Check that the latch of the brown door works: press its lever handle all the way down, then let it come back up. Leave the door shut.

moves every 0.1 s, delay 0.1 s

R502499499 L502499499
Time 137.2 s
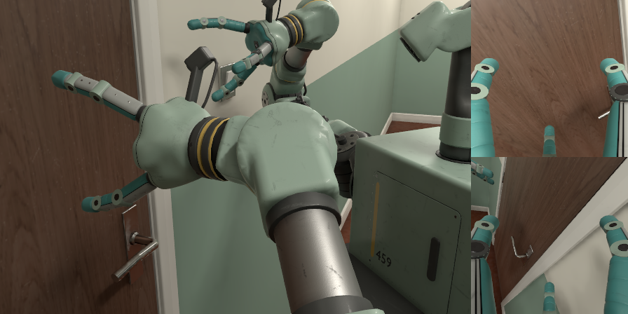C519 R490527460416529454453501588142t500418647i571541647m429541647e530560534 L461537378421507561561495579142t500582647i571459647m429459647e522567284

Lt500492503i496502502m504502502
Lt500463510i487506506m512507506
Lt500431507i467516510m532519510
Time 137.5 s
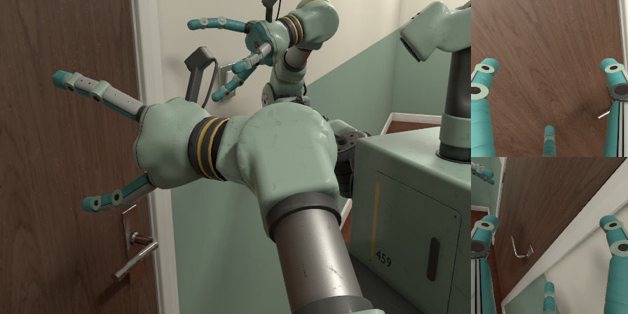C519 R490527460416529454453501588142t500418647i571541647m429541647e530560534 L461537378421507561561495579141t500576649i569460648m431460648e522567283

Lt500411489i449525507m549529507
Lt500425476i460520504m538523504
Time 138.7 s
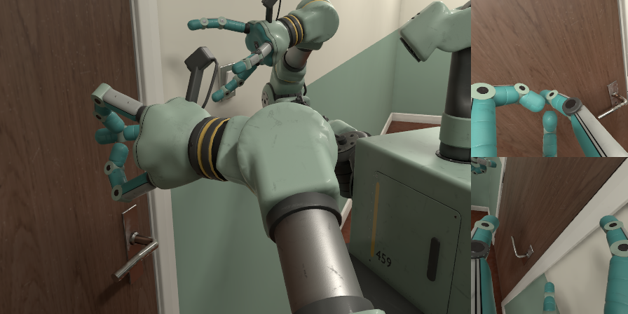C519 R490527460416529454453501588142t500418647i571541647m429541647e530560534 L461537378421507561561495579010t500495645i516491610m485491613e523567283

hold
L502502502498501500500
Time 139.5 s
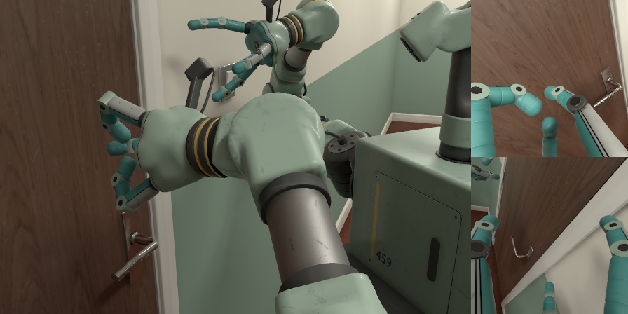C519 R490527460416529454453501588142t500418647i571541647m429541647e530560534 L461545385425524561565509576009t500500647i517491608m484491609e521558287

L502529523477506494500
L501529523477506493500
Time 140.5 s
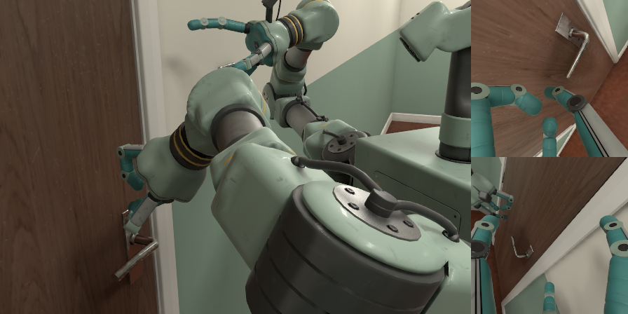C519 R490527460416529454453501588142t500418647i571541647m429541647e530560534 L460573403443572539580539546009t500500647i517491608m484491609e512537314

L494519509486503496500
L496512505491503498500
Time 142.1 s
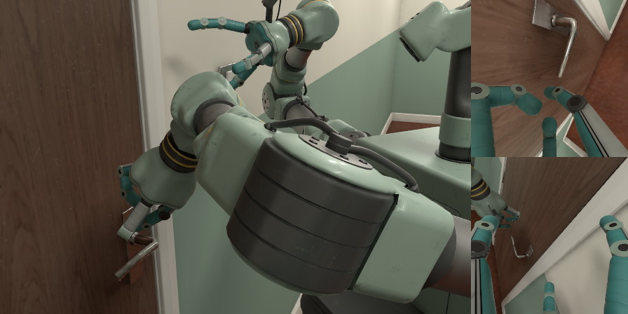C519 R490527460416529454453501588142t500418647i571541647m429541647e530560534 L458580407447580529583542536009t500500647i517491608m484491609e510535322

L486514513499498504500
L482520516499497505500
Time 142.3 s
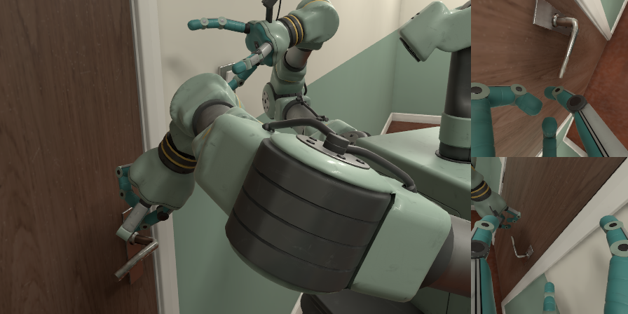C519 R490527460416529454453501588142t500418647i571541647m429541647e530560534 L457581408446579528582543537009t500500647i517491608m484491609e509536325

L483526515499497506500
L487530511499497506500
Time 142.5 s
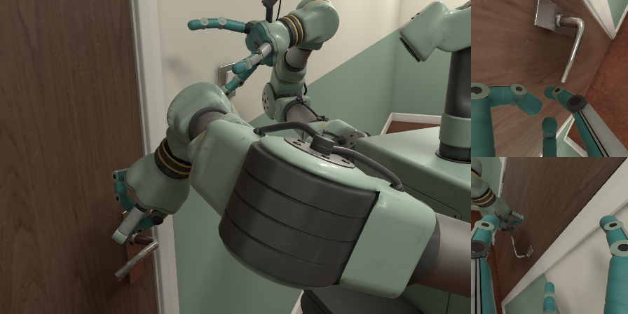C519 R490527460416529454453501588142t500418647i571541647m429541647e530560534 L453585411443578527581546538009t500500647i517491608m484491609e507538328

L492531503499498505500
L495530496500499503500
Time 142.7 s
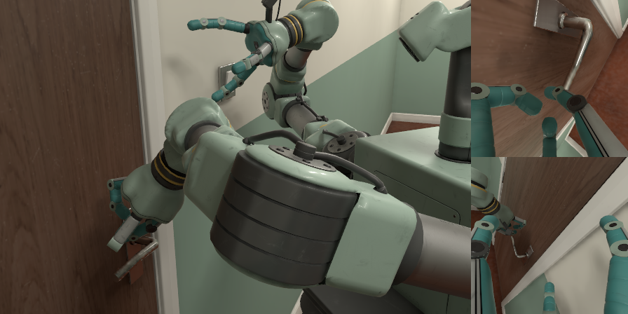C519 R490528461416529454453501588142t500418647i571541647m429541647e530560534 L451590413440576525578549539009t500500647i517491608m484491609e505541330

L498529493501500501500e493525495
L499528494502500500500
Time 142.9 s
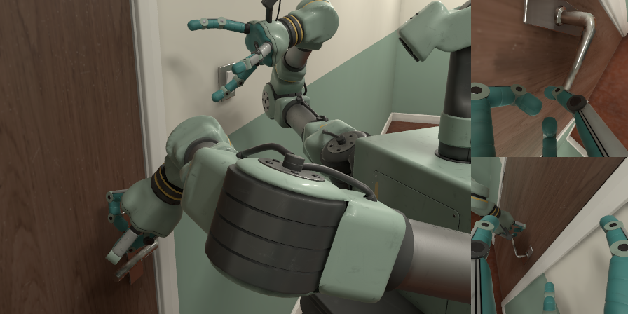C519 R490527460416529454453501588142t500418647i571541647m429541647e530560534 L450596412439575525577550539009t500500647i517491608m484491609e504545329

L500528497503500499500
L501527499504500499500
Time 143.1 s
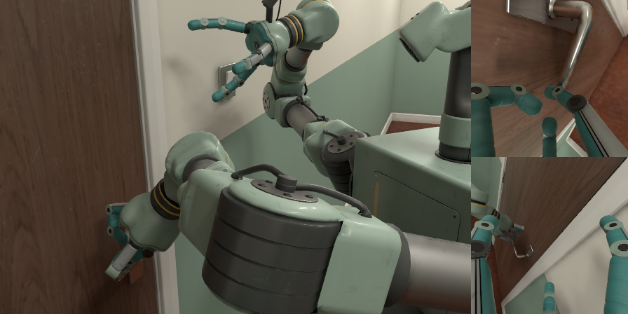C519 R490527460416529454453501588142t500418647i571541647m429541647e531560534 L449600411439575526577549540009t500499647i517491608m484491609e503549328

L503528502504500498500
L504527504504500498500
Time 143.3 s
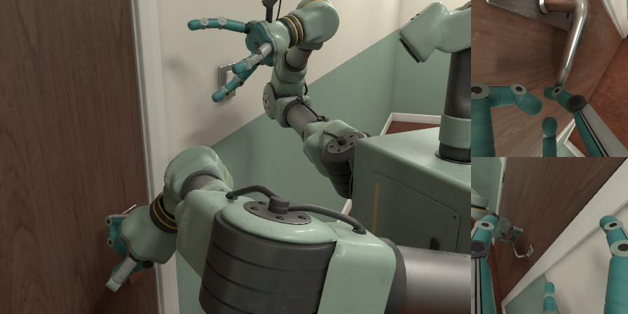C519 R490527460416529454453501588142t500418647i571541647m429541647e531560534 L449605411440575528578548541010t500498646i517491608m484491609e503553327

L504523506503500498500t500502501
L504519507503500499500t500503501
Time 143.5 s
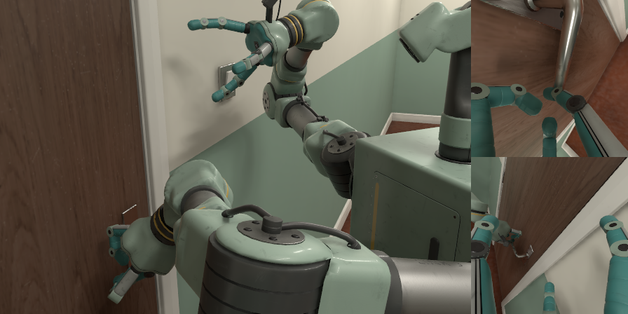C519 R490527460416529454453501588142t500418647i571541647m429541647e531560534 L450610412441575529578546542010t500498646i517491608m484491609e502557327

L504514507502500499500
L503511506502500499500t500504502
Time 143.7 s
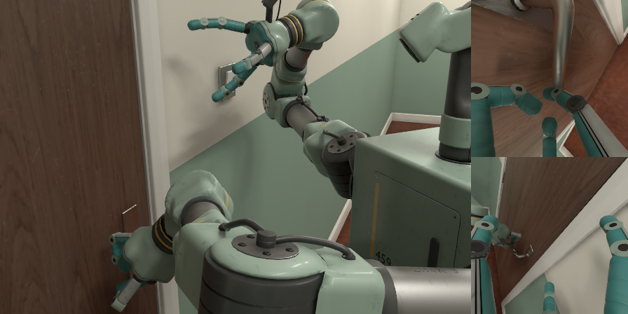C519 R490527460416529454453501588142t500418647i571541647m429541647e531560534 L450613413441575530579545543011t500498645i517491608m484491609e501559328

L501508506
L500506505t500505503
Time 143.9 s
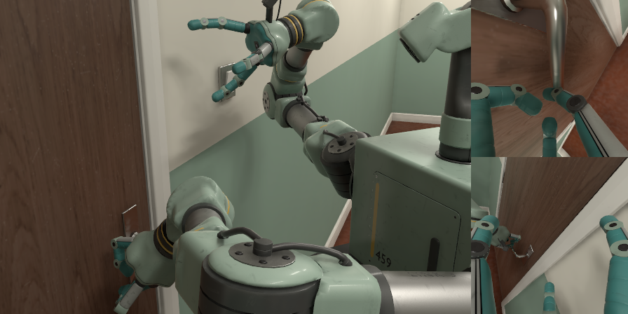C519 R490527460416529454453501588142t500418647i571541647m429541647e530560534 L450615414442575531579543543011t500498645i517491608m484491609e501560328

L500503504501500500500t500505503
hold
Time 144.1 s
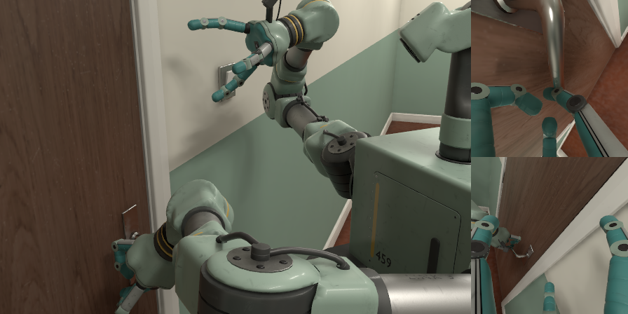C519 R490527460416529454453501588142t500418647i571541647m429541647e530560534 L450616415442575531579543543010t500499646i517491608m484491609e501561329

Lt500505502
hold
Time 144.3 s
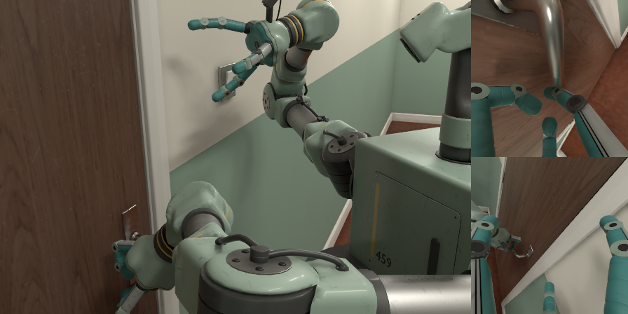C519 R490527460416529454453501588142t500418647i571541647m429541647e530560534 L450616415442575532579543544009t500500647i517491608m484491609e501562329

hold
L501501503
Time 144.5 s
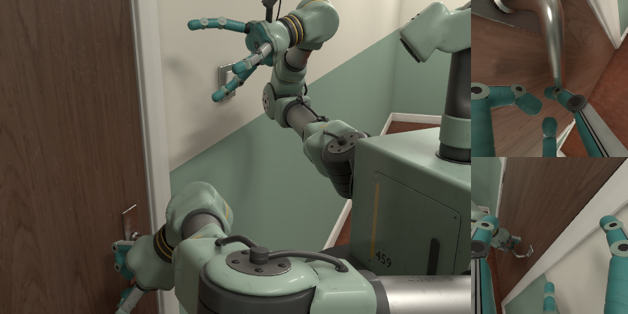C519 R490527460416529454453501588142t500418647i571541647m429541647e530560534 L450616415442575532579542544009t500500647i517491608m484491609e501562329

L501502504
hold
L501502504
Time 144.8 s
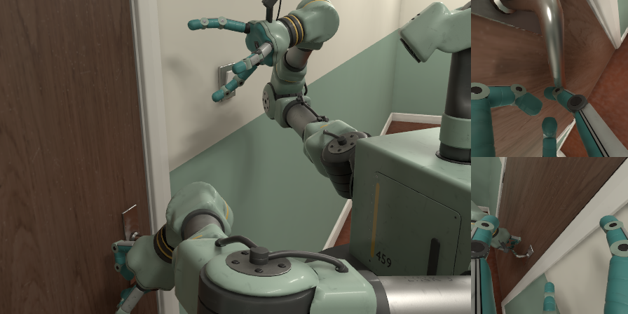C519 R491527460416529454453501588142t500418647i571541647m429541647e530560534 L450617415442575532579543544010t500499646i517491608m484491609e501562329

Lt500506503
hold
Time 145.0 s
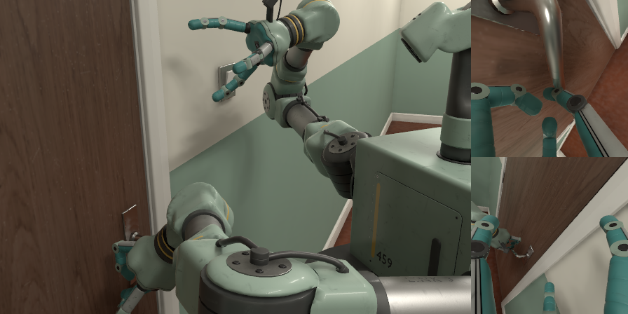C519 R491527460416529454453501588142t500418647i571541647m429541647e530560534 L451617415442575532579542544011t500498646i517491608m484491609e501562329

Lt500507504
Lt500508504
L498499503
L495497502t500509504
L492492500499500501500
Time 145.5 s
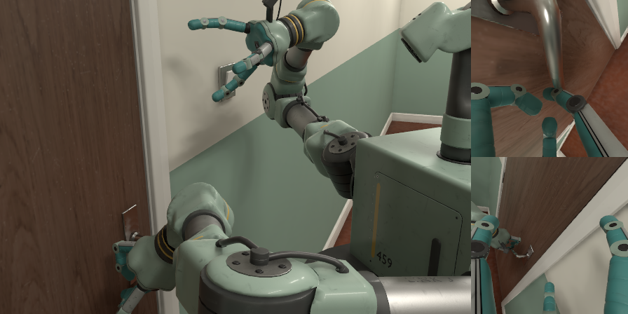C519 R491527460416529454453501588142t500418647i571541647m429541647e530560534 L450617415442575532579542544010t500498646i517491608m484491609e501562329

L489487499498500502500t500508504
L488482498497500502500
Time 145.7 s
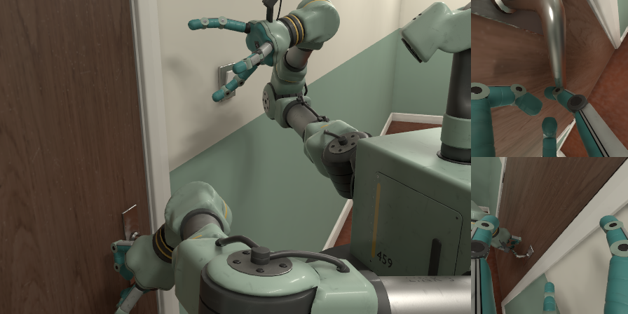C519 R491527460416529454453501588142t500418647i571541647m429541647e530560534 L449616415442575532579543543011t500503648i517491608m484491609e501561330

L490478497497500502500
L493474495496500502500t500501501
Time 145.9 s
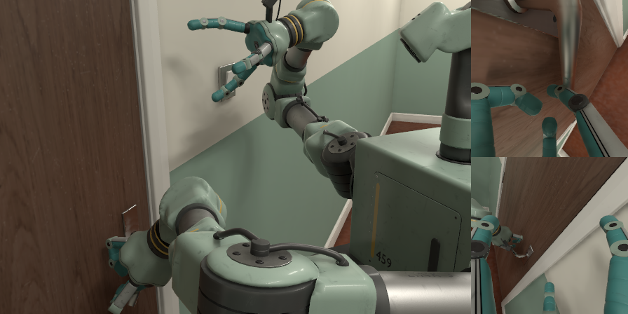C519 R490528461416529454453502588142t500418647i571541647m429541647e530560534 L447613415442575530579544542012t500505649i517491608m484491609e501558330

L496472495496500502500t500501500
L498471496496499503500t500499500
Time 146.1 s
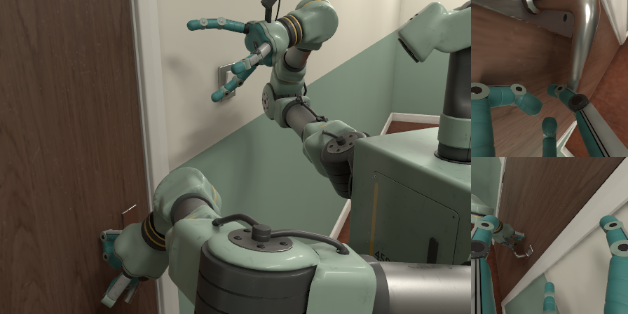C519 R490528461416529454453501588142t500418647i571541647m429541647e531560534 L445609414441575529579546541012t500504649i517491608m484491609e502554331

R502498499 L500472499496499503500t500499499
L502472501t500499499
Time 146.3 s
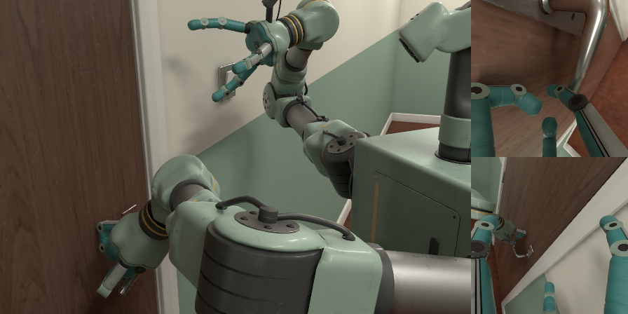C519 R491527460416529454453501588142t500418647i571541647m429541647e531560534 L445604414440575527578548540011t500503649i517491608m484491609e502551331

L503471503498500501500t500499499
L506470502t500499499
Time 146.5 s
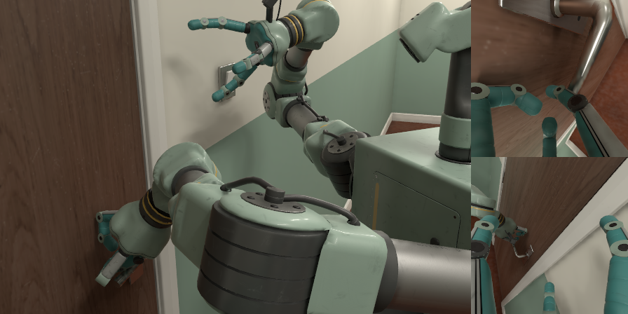C519 R490527460416529454453501588142t500418647i571541647m429541647e531560534 L445600414439575525577550540010t500502648i517491608m484491609e503547332

L509469499500501499500t500498499e504486500
L516466493500501498500
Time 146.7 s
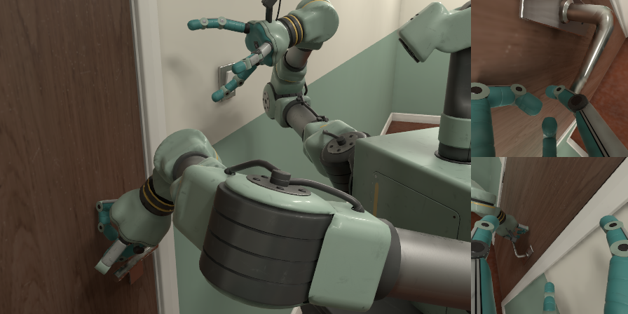C519 R490527461416529454453501588142t500418647i571541647m429541647e531560534 L445595414439575525577550539010t500502647i517491608m484491609e504544333

L525462487501502497500
L533458482501502496500
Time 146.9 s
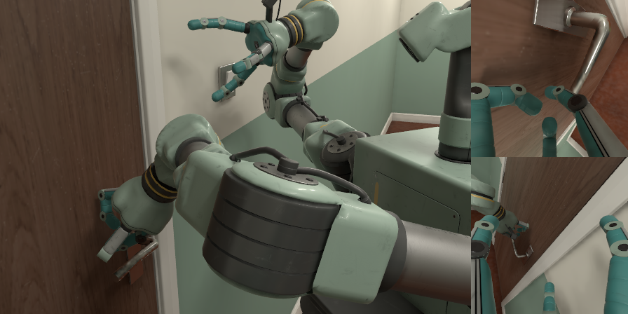C519 R490527461416529454453501588142t500418647i571541647m429541647e530560534 L448590413440576525578549539009t500500647i517491608m484491609e506541330

L540458479501502496500
L541460478501502496500
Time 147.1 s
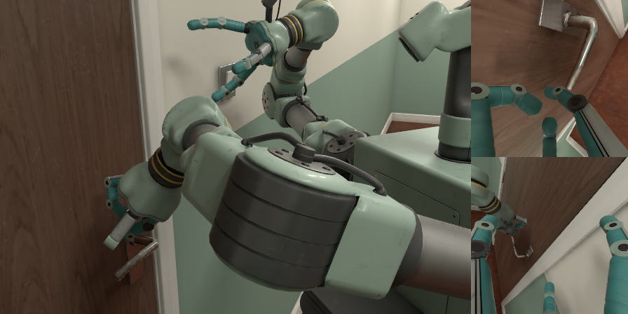C519 R490527460416529454453501588142t500418647i571541647m429541647e530560534 L453583410442577527580547538009t500500647i517491608m484491609e509536325

L540465479500502496500
L534470482
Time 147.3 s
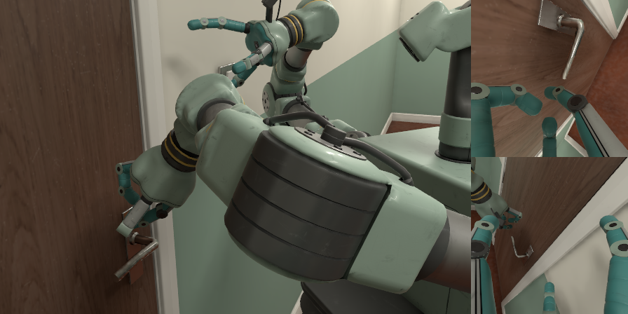C519 R491527460416529454453501588142t500418647i571541647m429541647e530560534 L460576406444578528581545538009t500500647i517491608m484491609e512531321

L528477486500501497500
L519484490
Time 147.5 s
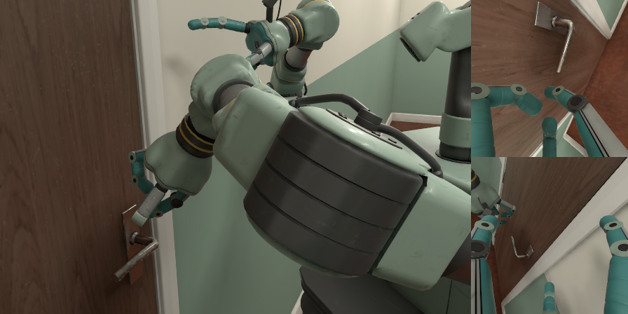C519 R491527460416529454453501588142t500418647i571541647m429541647e530560534 L466572403445579528582544537009t500500647i517491608m484491609e515528318

hold
L505496497
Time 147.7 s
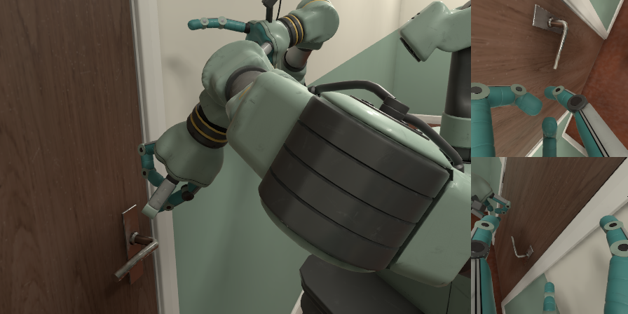C519 R490527460416529454453501588142t500418647i571541647m429541647e530560534 L469569402446579529583543537009t500500647i517491608m484491609e516527316

hold
hold
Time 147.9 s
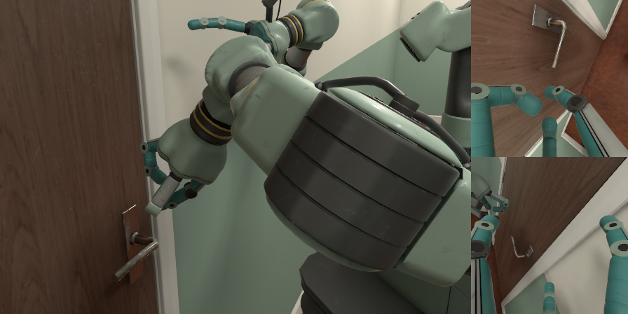C519 R490527460416529454453501588142t500418647i571541647m429541647e530560534 L469569401447580529583542537009t500500647i517491608m484491609e516527316

hold
Lt500504502i500499504m499499504
Lt500524507i508495521m491495521
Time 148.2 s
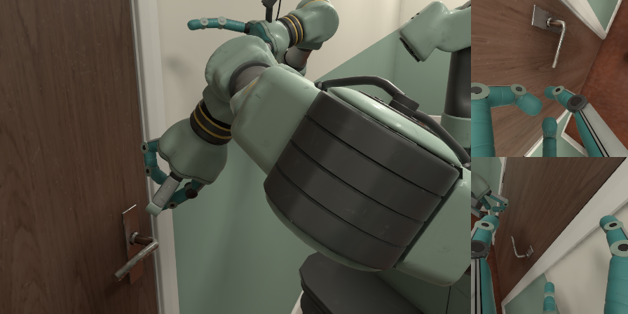C519 R490527460416529454453501588142t500418647i571541647m429541647e530560534 L469569401447580528583542537010t500501647i517491609m484491610e516527316

Lt500550507i529483536m471483536
Lt500567500i543475532m457475532
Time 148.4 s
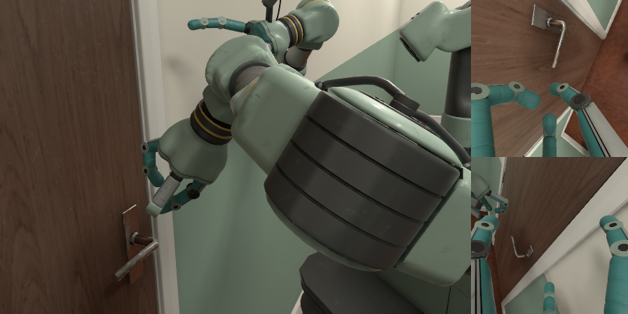C519 R490527460416529454453501588142t500418647i571541647m429541647e530560534 L469569401447580528583542537041t500526654i526485631m474485632e516527316

Lt500556493i544474515m456475515
Lt500531492i527484502
